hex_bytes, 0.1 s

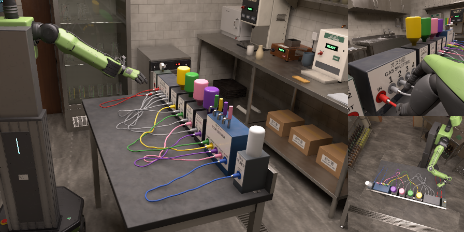R -162 718 2020, 62 73 28, 63 -25 -73, 17, tips 15 24 124, 15 70 125, 7 43 74, -10 40 66. Base. Camera 845, 2 42 91, 100 -4 0

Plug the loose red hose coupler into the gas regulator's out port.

800800800800800800D26800800800800800800800800800800800800818800803
